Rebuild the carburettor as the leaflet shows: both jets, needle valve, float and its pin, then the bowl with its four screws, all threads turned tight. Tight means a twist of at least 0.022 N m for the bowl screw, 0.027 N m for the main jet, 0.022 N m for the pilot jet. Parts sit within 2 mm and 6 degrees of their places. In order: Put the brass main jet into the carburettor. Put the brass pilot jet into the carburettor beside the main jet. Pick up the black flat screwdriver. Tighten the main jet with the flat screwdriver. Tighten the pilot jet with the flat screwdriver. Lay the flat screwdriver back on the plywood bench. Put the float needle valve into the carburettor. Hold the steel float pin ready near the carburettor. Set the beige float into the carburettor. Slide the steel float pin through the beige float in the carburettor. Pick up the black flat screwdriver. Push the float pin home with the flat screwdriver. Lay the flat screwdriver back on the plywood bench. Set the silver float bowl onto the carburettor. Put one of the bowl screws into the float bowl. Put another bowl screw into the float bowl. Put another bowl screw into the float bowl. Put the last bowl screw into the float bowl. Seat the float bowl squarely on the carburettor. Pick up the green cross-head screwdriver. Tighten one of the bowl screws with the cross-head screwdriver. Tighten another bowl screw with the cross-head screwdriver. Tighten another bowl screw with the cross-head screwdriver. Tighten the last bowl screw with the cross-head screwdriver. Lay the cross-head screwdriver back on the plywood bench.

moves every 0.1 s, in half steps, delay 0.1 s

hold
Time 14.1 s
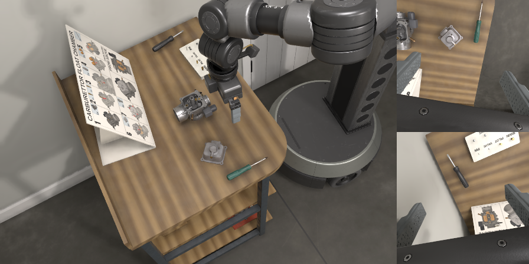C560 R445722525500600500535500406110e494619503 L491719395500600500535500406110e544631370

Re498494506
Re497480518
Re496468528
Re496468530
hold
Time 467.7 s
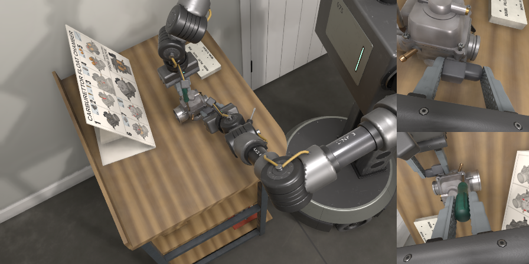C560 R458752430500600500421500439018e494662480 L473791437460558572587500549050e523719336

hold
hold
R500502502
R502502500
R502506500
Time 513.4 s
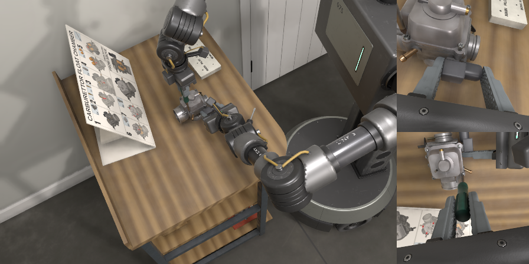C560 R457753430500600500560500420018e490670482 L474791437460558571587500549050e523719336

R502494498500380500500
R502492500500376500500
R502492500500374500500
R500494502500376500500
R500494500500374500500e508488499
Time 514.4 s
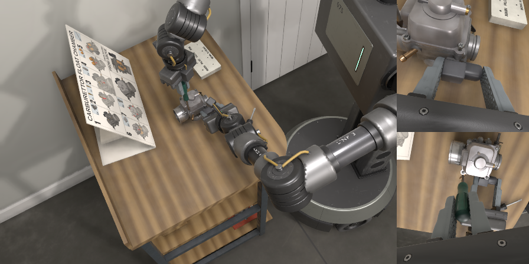C560 R458750430500600500551500586018e494662480 L474791437460558571587500549050e523719336

R500494502500374500500e500498502
R500496500500374500500e502496498
R500494500500374500500e502498500
R500494500500372500500e502498502
R500494502498374500500e502496502
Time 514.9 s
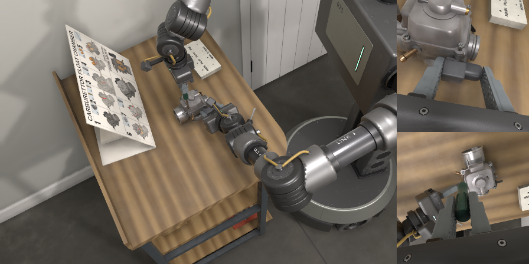C560 R458748430500600500440500580018e495661480 L474791437460558571587500549050e523719337

R500494502498372500500e502496502
R500494500500374500500e504496501
R500492500500372500500e502498498
R500494500500374500500e500498498
R500494500500382500500
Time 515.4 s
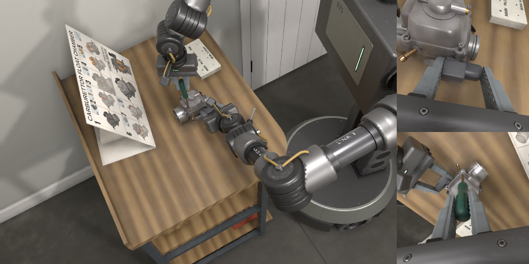C560 R458747430500600500401500485018e495660480 L474791437460558571587500549050e523719337

R500496500500422500500
R500496500500464500500
hold
hold
R500500500500500500500
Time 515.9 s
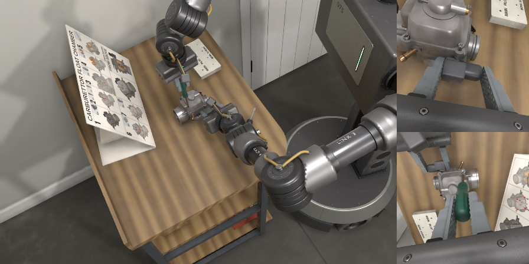C560 R457746430500600500418500443018e496659480 L474791437460558571587500549050e523719337

hold
R500508500500498500500
R500520500
R500532502500496500500e485524505
R502532500e482526507
R502526500e486522508
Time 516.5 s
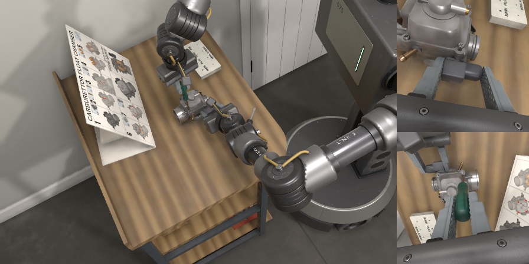C560 R457751430500600500419500442018e495661480 L474791437460558571587500549050e523719337

hold
hold
R500500500
Re495508503
R500502500500498500500
R500504500
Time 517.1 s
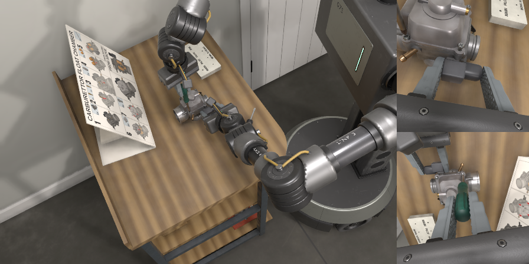C560 R457753430500600500419500441018e492665481 L474791437460558571587500549050e523719336

R500508500
R502508500
hold
hold
hold
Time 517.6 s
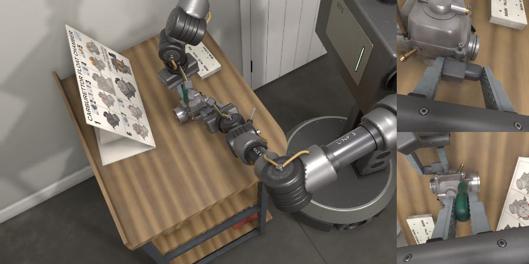C560 R457754430500600500419500441018e492665481 L473791437460558571587500549050e523719336

R500506500500542500500
R500506500500584500500
R500506500500612500500
R500506500498608500500
R500506502498582500500
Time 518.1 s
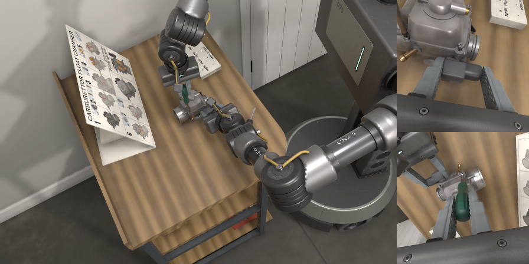C560 R458754430500600500401500490018e490669482 L474791437460558571587500549050e523719336

R500506502498556500500
R500506500500538500500
R500506500500534500500
R500506500500532500500
R500506500500532500500e500500500
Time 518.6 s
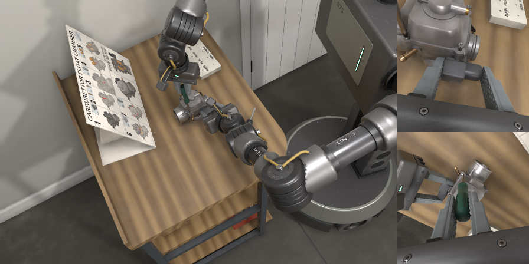C560 R458754430500600500404500529018e489671483 L474791437460558572587500549050e523719336

R500506500500532500500
R500506500500532500500e501498496
R500506500500532500500
R500506500500530500500
R500506500500530500500
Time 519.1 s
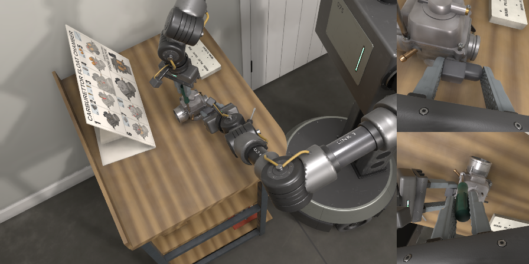C560 R458754430500600500417500556018e489671483 L474791437460558571587500549050e523719337

R500506500500530500500e500502500
R500506500500530500500e502494498
R500506500500530500500
R500506500500530500500
R500506500500528500500
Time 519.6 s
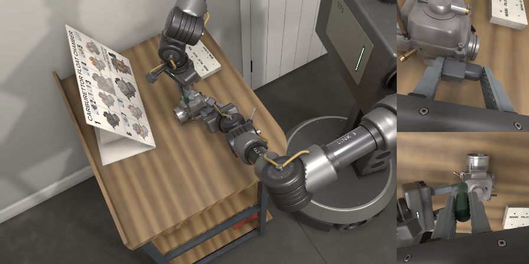C560 R458754430500600500434500575018e489671483 L474791437460558571587500549050e523719337

R500506500500520500500
hold
hold
hold
hold
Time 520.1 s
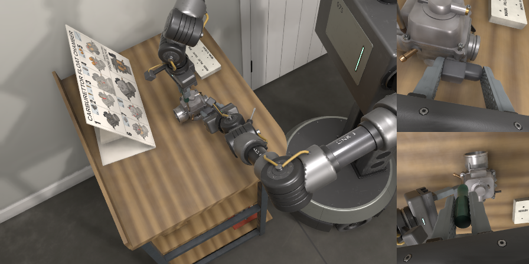C560 R458755430500600500443500582018e488672483 L474791436460558571587500549050e523719336

R500500500
hold
hold
R500498500
R500494500
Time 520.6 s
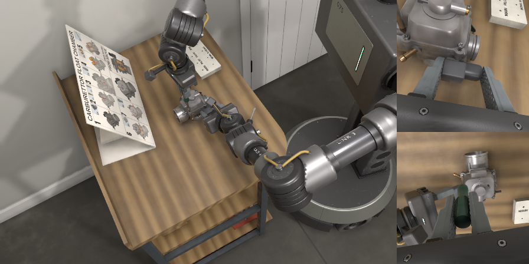C560 R458755430500600500443500582018e488672483 L474791437460558571587500549050e523719336

R500492500
R502492500500494500500
R502490500500456500500
R500486502500416500500
R500484502500390500500
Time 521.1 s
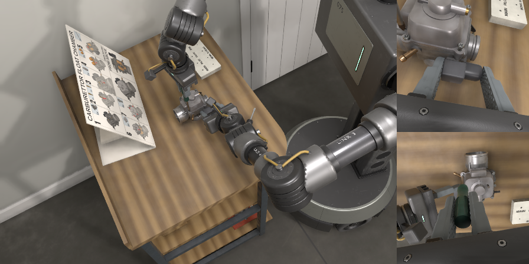C560 R458753430500600500429500571018e490669482 L474791437460558572587500549050e523719336

R500484500500384500500
R500484500500382500500e524462490
R498482500500382500500e524464490
R500482502500386500500e517474495
R500484502500392500500e509486497
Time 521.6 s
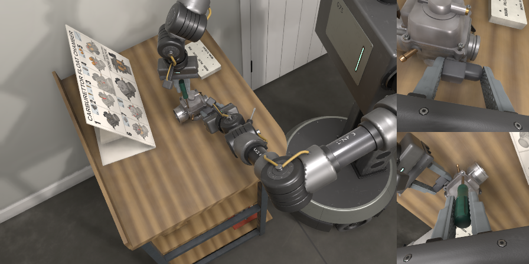C560 R458750430500600500402500481018e495661481 L474791437460558571587500549050e523719337

R500492502500428500500e504494499
R500496500500468500500e500498498
hold
hold
hold
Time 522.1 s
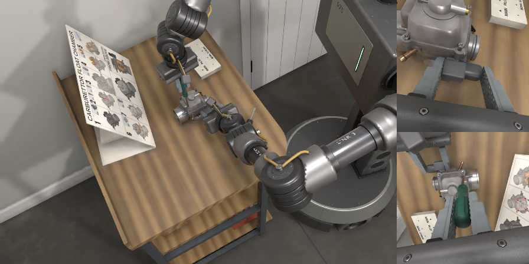C560 R458748430500600500418500443018e495660480 L474791437460558572587500549050e523719336

R500500502500500500500
R500500502500506500500
R500502500500544500500
R500504498500586500500
R500504498500612500500
R500504500500616500500
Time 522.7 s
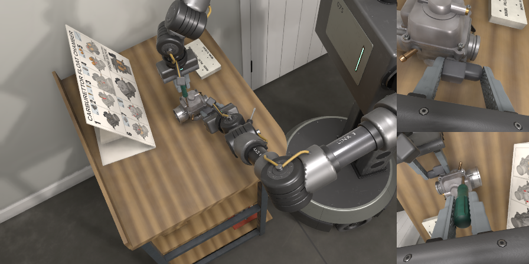C560 R458749430500600500403500476018e493664481 L474791437460558571587500549050e523719336

R500504500500616500500
R500504502500616500500e491516503
R500504502500618500500e496510501
R502504500500616500500e498504500
R502504500500618500500e498504500
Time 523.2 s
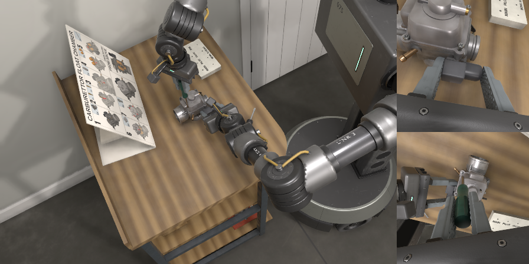C560 R457750430500600500420500560018e491667482 L474791437460558572587500549050e523719336

R500504500500618500500e498504500
R500506500500618500500e498504500
R500504500500618500500e500500498
R502504500500616500500e498502500
R502504500500616500500e500500500
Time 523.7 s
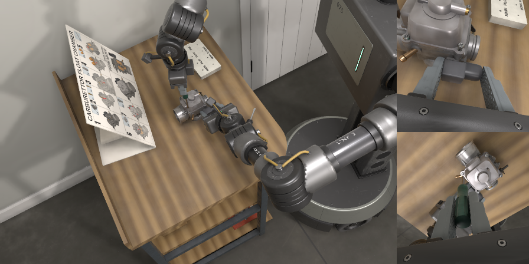C560 R457751430500600500517500599018e490668482 L474791437460558572587500549050e523719336

R500506500500618500500e498504500
R500504500500618500500e498504500
R500504500500618500500e498504500
R500504500500616500500e498506502
R500504500500618498500e500502500
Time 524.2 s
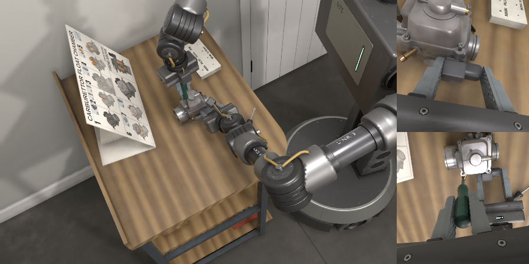C560 R457752430500600500592500540018e490669482 L474791437460558571587500549050e523719336

R500504500500618498500e499504504
R500504500500618500500e500502502
R502504500500610500500e497506504
R502502500500574500500
R500500500500532500500
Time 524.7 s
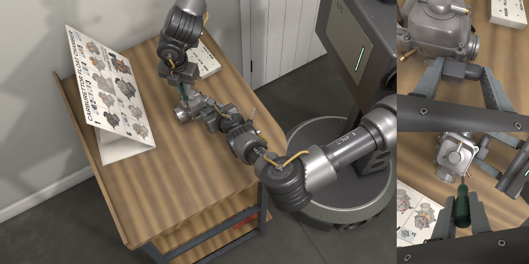C560 R457753430500600500586500448018e489670482 L474791437460558571587500549050e523719336

hold
R500498500500502500500
hold
hold
hold
